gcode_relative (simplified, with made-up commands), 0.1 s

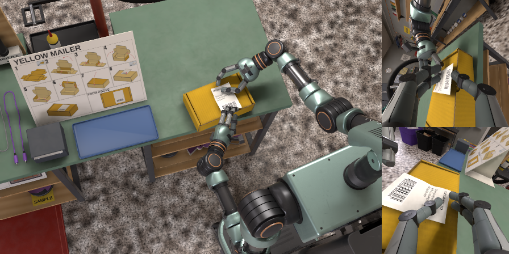R 581 58 924, -1 87 -50, 93 19 32, 13, tips 0 -14 145, 12 15 147, -12 19 148. L 456 75 949, 64 -72 -28, -49 -10 -86, 18, tips 0 19 144, 12 -16 147, -12 -17 147. Base. Camera -37 529 2583, 29 -17 -94, -41 -91 4

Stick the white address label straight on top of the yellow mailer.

T1 G91 G1 X0.0 Y0.0 Z0.0 A0.0 B0.0 C0.0 S21.1
T1 M100 (thumb) 0.0 -1.2 0.8
T1 M100 (middle) 0.0 -0.8 -1.1
T2 G91 G1 X-1.0 Y0.1 Z0.9 A0.0 B0.0 C0.0 S17.0
